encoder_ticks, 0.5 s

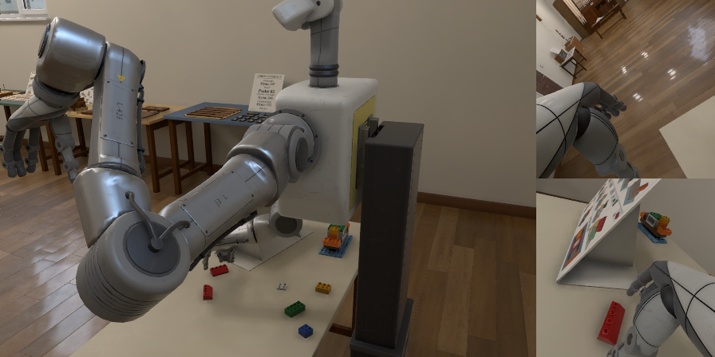R joints 19 -1 -14 59 -24 -104 156, 528 -288 50, 19 -16 -97, -68 -73 -1, 59, tips 10 -1 134, 16 103 135, 7 47 80, -11 44 71. L joints -3 83 48 140 93 -99 44, 403 451 666, 0 0 -100, -100 0 0, 104, tips 9 10 133, 25 -112 135, 6 -113 135, -11 -113 131. Torso joints 905. Base. Camera -240 974 917, 38 -86 -34, -92 -40 -2
2267,2032,1888,2721,1777,868,3822,59,10,-1,134,16,103,135,7,47,80,-11,44,71,2014,2989,2598,3638,3105,922,2551,104,9,10,133,25,-112,135,6,-113,135,-11,-113,131,905,0,0,2048

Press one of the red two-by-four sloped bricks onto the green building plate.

2266,2034,1889,2721,1777,870,3820,59,10,0,133,16,103,135,7,47,80,-11,44,71,2014,2989,2598,3638,3105,922,2551,104,9,10,133,25,-112,135,6,-113,135,-11,-113,131,905,0,0,2048
